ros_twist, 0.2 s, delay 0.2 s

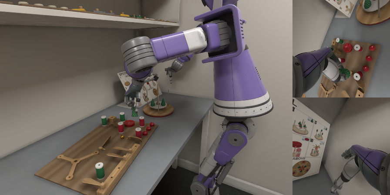R 490 -400 172, 27 -32 -91, 59 -69 42, 96, tips 15 -12 123, 21 106 124, 4 106 125, -13 107 122. L 371 263 150, -23 40 -89, -89 28 36, 11, tips 15 -25 125, 16 -58 126, 6 -44 63, -10 -43 56. Base. Camera -135 899 501, 53 -78 -33, -84 -54 -4

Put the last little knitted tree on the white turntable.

right_twist: {linear: {x: 0.000, y: 0.000, z: 0.000}, angular: {x: 0.00, y: 0.00, z: 0.00}}
right_gripper: {position: 0.096}
right_thumb: {thumb_x: 0.000, thumb_y: 0.000, thumb_z: 0.000}
right_index: {index_x: 0.000, index_y: 0.000, index_z: 0.000}
right_middle: {middle_x: 0.000, middle_y: 0.000, middle_z: 0.000}
right_ring: {ring_x: 0.000, ring_y: 0.000, ring_z: 0.000}
left_twist: {linear: {x: 0.060, y: -0.147, z: 0.020}, angular: {x: -0.06, y: 0.28, z: -0.64}}
left_gripper: {position: 0.000}
left_thumb: {thumb_x: 0.000, thumb_y: 0.000, thumb_z: 0.000}
left_index: {index_x: 0.000, index_y: 0.000, index_z: 0.000}
left_middle: {middle_x: 0.000, middle_y: 0.000, middle_z: 0.000}
left_ring: {ring_x: 0.000, ring_y: 0.000, ring_z: 0.000}
cmd_vel: {linear: {x: 0.000, y: 0.000}, angular: {z: 0.00}}
